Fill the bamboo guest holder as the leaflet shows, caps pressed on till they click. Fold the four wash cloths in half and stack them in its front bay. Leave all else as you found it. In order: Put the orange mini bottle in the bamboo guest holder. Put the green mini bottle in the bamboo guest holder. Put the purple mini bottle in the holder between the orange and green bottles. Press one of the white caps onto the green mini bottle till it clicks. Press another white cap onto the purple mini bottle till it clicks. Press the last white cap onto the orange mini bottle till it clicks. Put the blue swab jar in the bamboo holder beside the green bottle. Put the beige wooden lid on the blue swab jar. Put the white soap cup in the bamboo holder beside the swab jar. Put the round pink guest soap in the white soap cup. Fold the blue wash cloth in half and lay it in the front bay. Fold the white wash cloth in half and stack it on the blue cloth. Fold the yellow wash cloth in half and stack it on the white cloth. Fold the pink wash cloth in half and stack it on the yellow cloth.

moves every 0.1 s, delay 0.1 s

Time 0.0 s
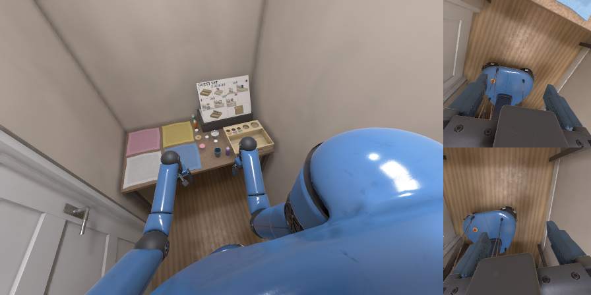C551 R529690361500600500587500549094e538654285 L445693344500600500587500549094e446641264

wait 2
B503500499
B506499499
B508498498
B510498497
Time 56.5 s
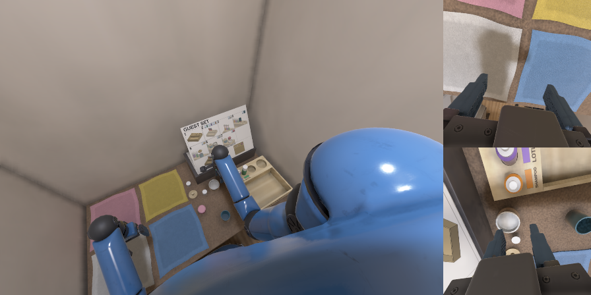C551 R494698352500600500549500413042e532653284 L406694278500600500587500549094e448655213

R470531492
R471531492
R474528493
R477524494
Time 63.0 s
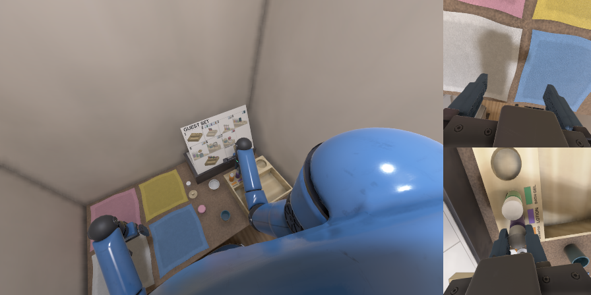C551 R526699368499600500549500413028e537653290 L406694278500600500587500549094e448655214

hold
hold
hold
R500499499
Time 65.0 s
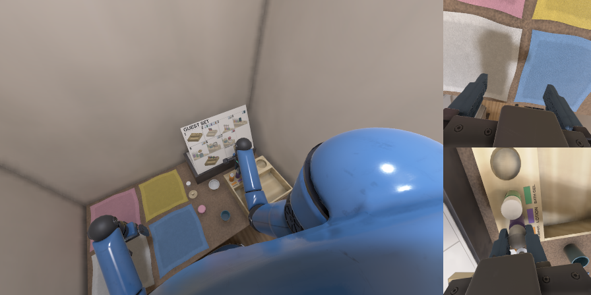C551 R525698367500600500549500413028e537653289 L406694278500600500587500549094e448655213

R501503499
R500503500
R500503500
R500503500
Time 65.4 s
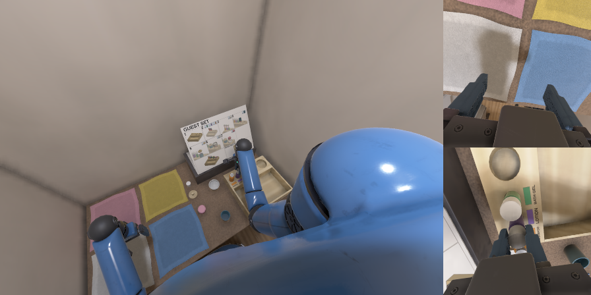C551 R526699367499600500549500413028e537653289 L405694278500600500587500549094e448655213

R500503500
R500503500
hold
hold
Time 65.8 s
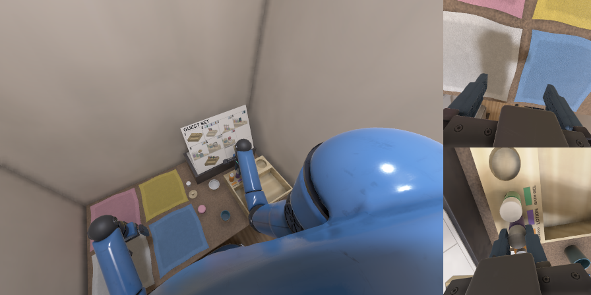C551 R526700368500600500549500413028e538653289 L406694278500600500587500549094e448655214

R500504500
hold
R501503499
R500503499
hold
R499503499
R499503500
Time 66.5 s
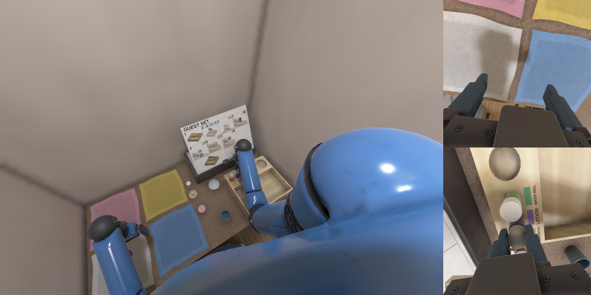C551 R525700367500600500549501413028e538653289 L406694278500600500587500549094e448655213

R499503501
R500503501
hold
R501503501
hold
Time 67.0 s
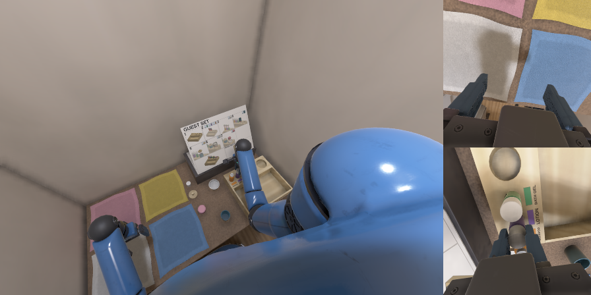C551 R525700368500600500549500413028e537653290 L406694278500600500587500549094e448655214

R502503500
hold
R501504499
R501503498
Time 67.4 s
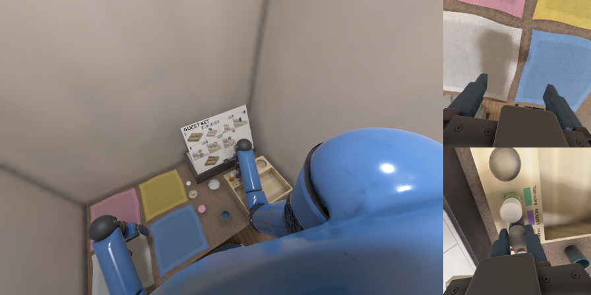C551 R526700368499600500549501413028e538653290 L406694278500600500587500549094e448655214

R501503498
R500504498
hold
R500503498
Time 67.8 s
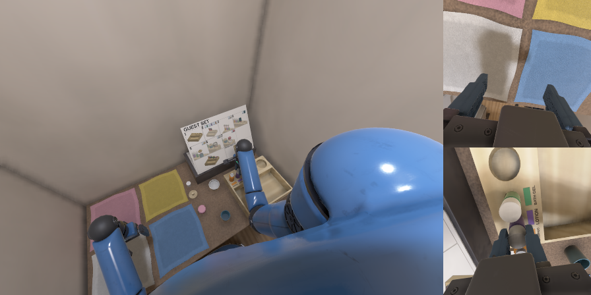C551 R526700367499600501549501413028e538653289 L406694278500600500587500549094e448655213

R499503498
R498504498
R498504499
R499503500
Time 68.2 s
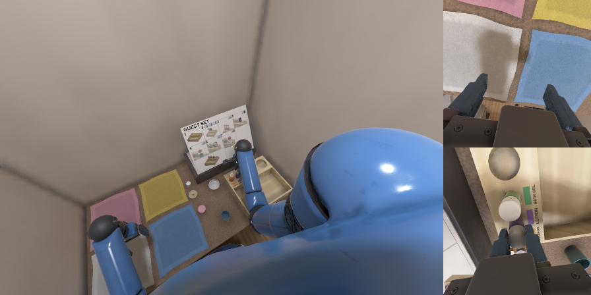C551 R525700367500600501549501413028e537653289 L406694278500600500587500549094e448655213

R499503501
R498504501
R498503501
R500503501
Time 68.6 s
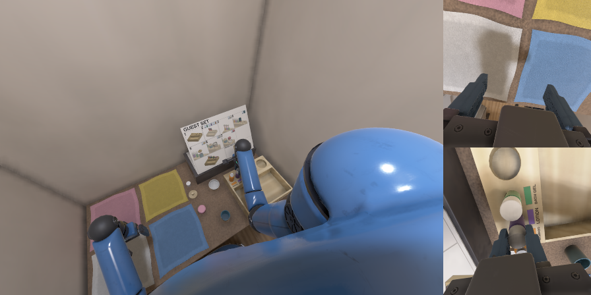C551 R525700368500600500549500413028e537653289 L405694278500600500587500549094e448655214

R500504502
R500503502
hold
R501503502
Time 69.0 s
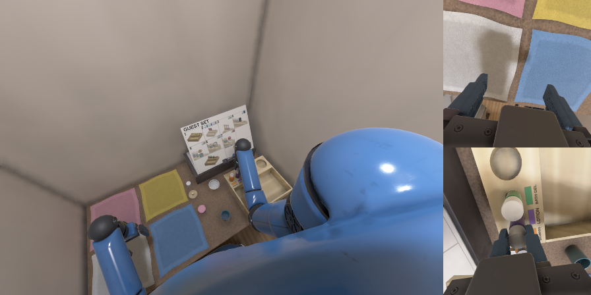C551 R525700368500600500549500413028e537653290 L406694278500600500587500549094e448655214

R502503502
R502503501
R502503500
R502503500
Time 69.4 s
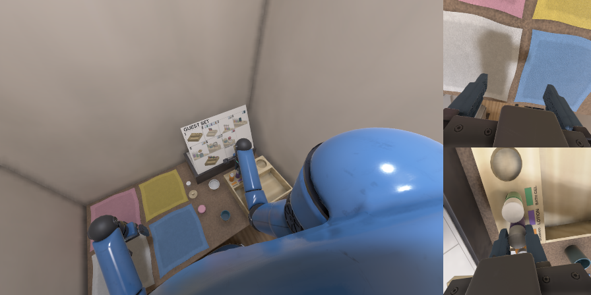C551 R526700368499600500549500413028e538653290 L406694278500600500587500549094e448655214

R503503500
R503503499
hold
R501504498
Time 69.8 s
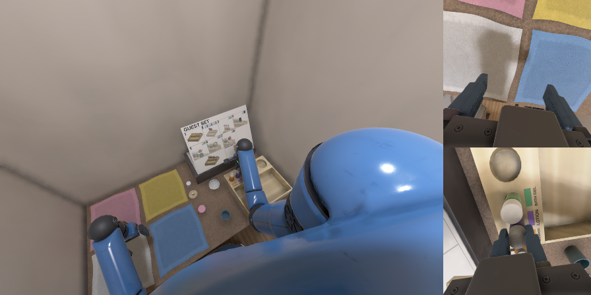C551 R526700368499600500549501413028e538653290 L406694278500600500587500549094e448655214

hold
R502503498
R501503497
R500504497
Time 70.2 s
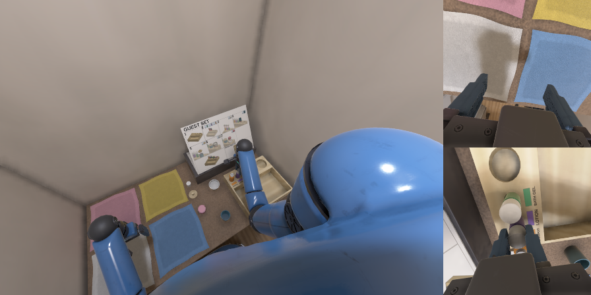C551 R526700367499600501549501413028e538653289 L406694278500600500587500549094e448655214

hold
R500503497
R499503497
R498504498
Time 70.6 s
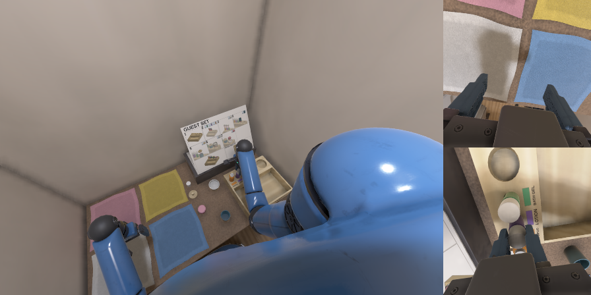C551 R526700367499600501549501413028e538653288 L406694278500600500587500549094e448655213

R499504498
R499503498
R499503499
R498504500
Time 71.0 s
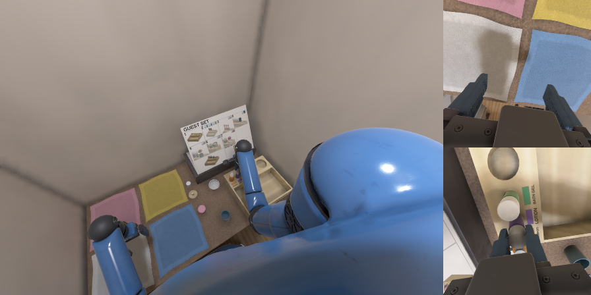C551 R525700367500600501549501413028e538653288 L406694278500600500587500549094e448655213

R498504500
R499503500
R499503500
R498504501
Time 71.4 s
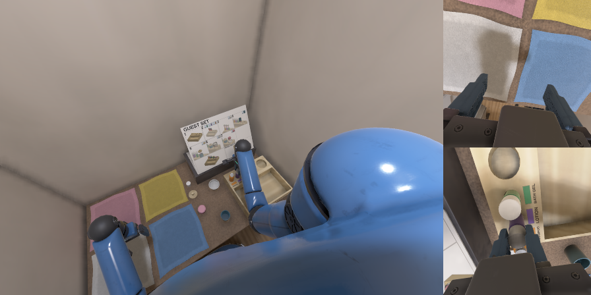C551 R525700367500600501549501413028e537653289 L405694278500600500587500549094e448655214

hold
R499503501
hold
R500503502
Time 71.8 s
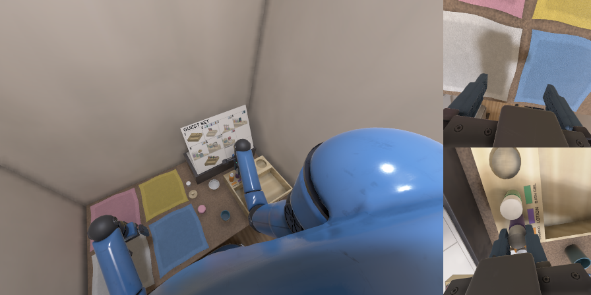C551 R525700368500600500549500413028e537653290 L405694278500600500587500549094e448655214

R500503502
R500503502
hold
R501503501
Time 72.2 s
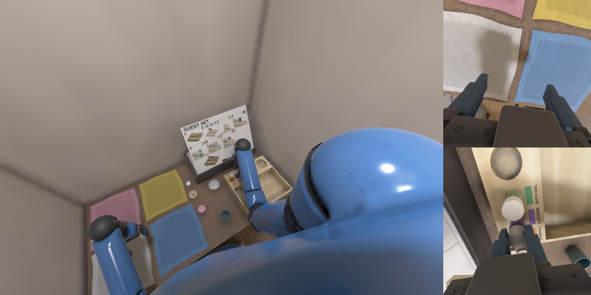C551 R525700368500600500549500413028e537653290 L406694278500600500587500549094e448655214

R502503501
hold
R502503502
R502503501
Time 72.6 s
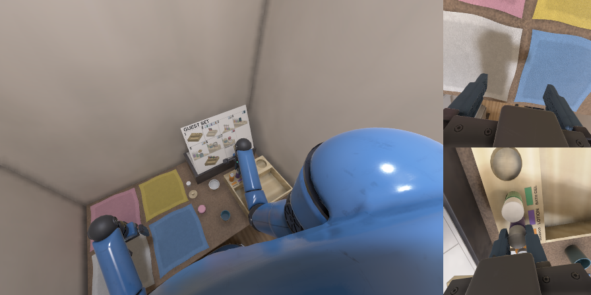C551 R525700368499600500549500413028e537653290 L406694278500600500587500549094e448655214

R502504500
R502503500
R503503500
R503503499
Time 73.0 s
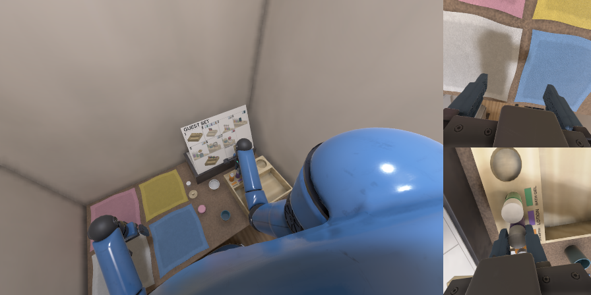C551 R526700368499600500549500413028e538653290 L406694278500600500587500549094e448655214

hold
R501504498
hold
R502503498
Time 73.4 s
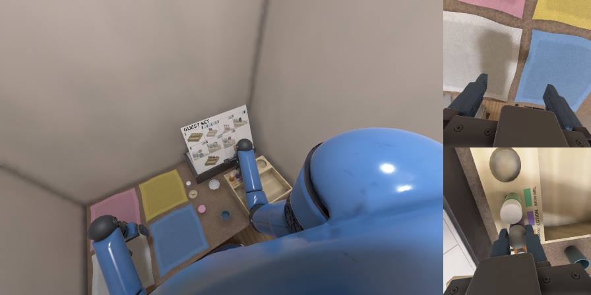C551 R526700368499600500549501413028e538653289 L406694278500600500587500549094e448655214

R502503497
R500504497
hold
R500503498
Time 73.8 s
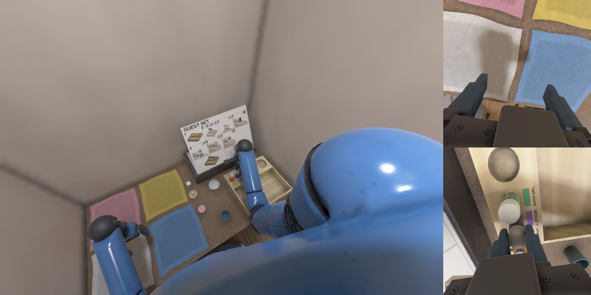C551 R526700367499600501549501413028e538653288 L406694278500600500587500549094e448655213

R499503498
R499504498
R499504498
R499503499
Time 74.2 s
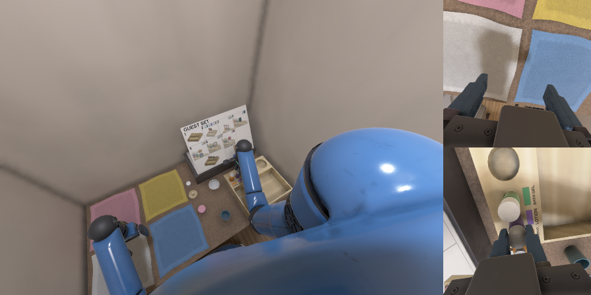C551 R526700367499600501549501413028e538653288 L406694278500600500587500549094e448655213

R498503499
R499504500
R499504501
R500503501
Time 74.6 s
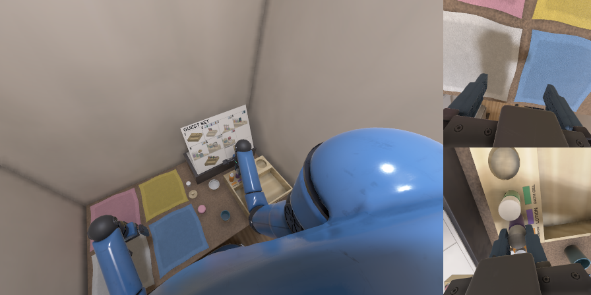C551 R525700367500600501549501413028e537653289 L406694278500600500587500549094e448655213

R500503499
hold
hold
R500504499
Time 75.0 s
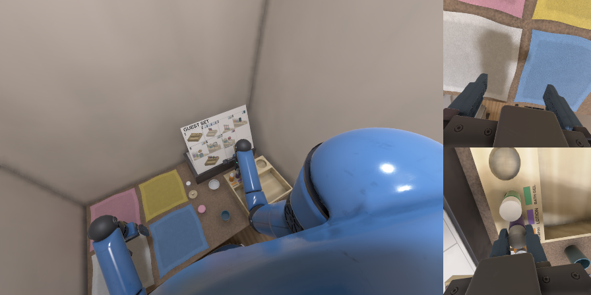C551 R525700367500600501549501413028e537653289 L406694278500600500587500549094e448655214

hold
R500503499
hold
R501504500499501500500
R501503500499502500500
R500503500500501500500
R501503500500498500500
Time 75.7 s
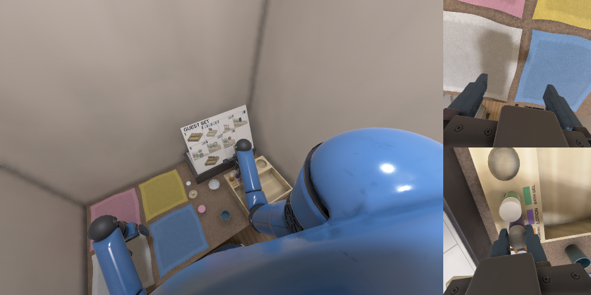C551 R526700367500600500548500412028e538653289 L406694278500600500587500549094e448655214

R501504499500496500500
R501503500500498500500
R501503500500502500500
R500504500499504500500
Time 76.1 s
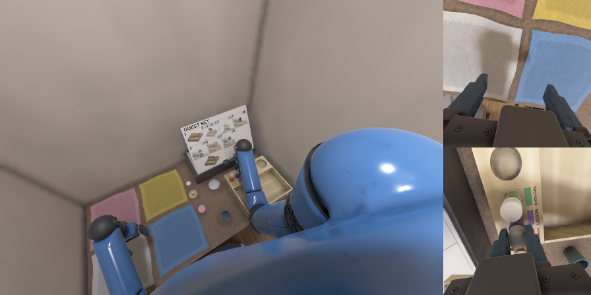C551 R526700368499600501550501413028e538653289 L406694278500600500587500549094e448655214

hold
R501503499500499500500
R501503499500496500500
R499503499
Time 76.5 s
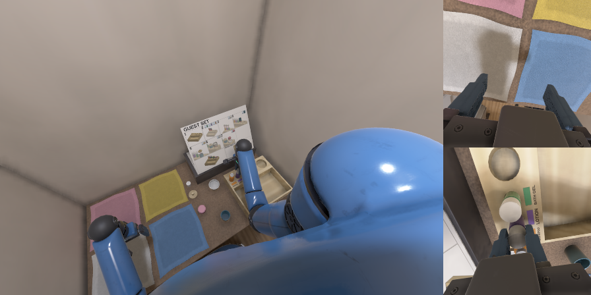C551 R526700367499600500550501414028e538653289 L406694278500600500587500549094e448655214

R499504500500501500500
R500503500500504500500
hold
R500504500499499500500
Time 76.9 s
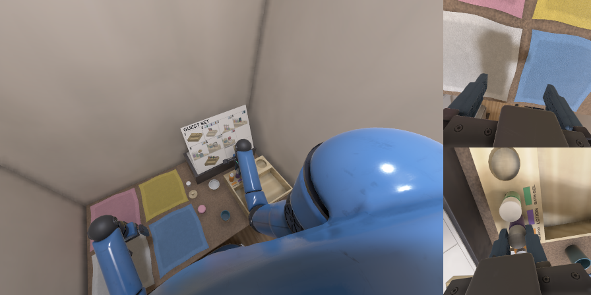C551 R525700368500600501548501412028e537653289 L406694278500600500587500549094e448655214

R500503500499497500500
R500503500500497500500
R500504501500500500500
R500503500500503500500
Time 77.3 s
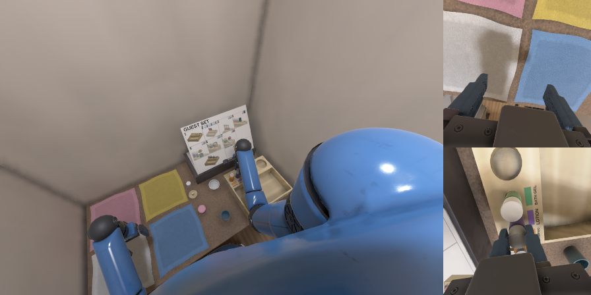C551 R525700368500600500550500414028e537653290 L406694278500600500587500549094e448655214

R501503500500503500500
R502503500500501500500
R501503500500498500500
R501504500500497500500
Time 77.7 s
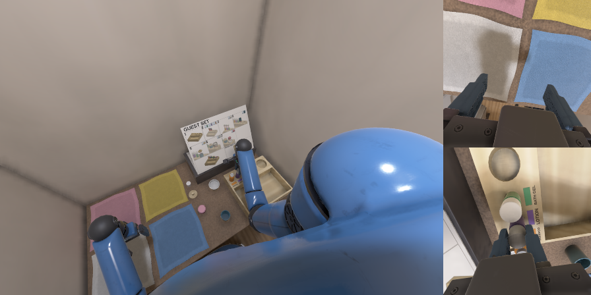C551 R526700368500600500549501413028e538653289 L406694278500600500587500549094e448655214

R501504499
R501503498500502500500
R501503499499504500500
R501503499499502500500
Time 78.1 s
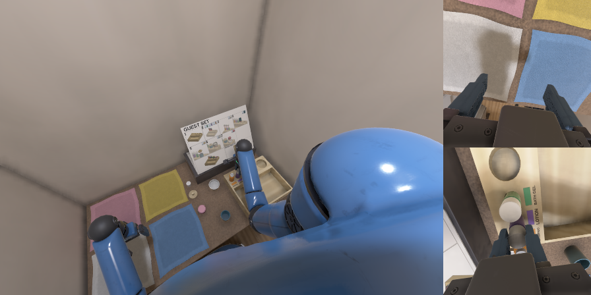C551 R526700367499600501549501413028e538653289 L406694278500600500587500549094e448655214

R500504498500498500500
R499504499500496499500
R499503499
R499503499499502500500
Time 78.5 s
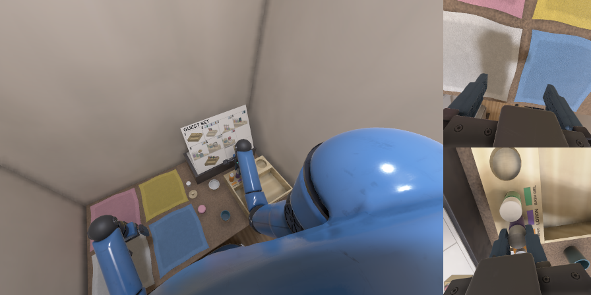C551 R525700367500600501551500414028e538653289 L406694278500600500587500549094e448655214

R499504500499504501500
hold
R500503501500499500500
R500503501500496500500
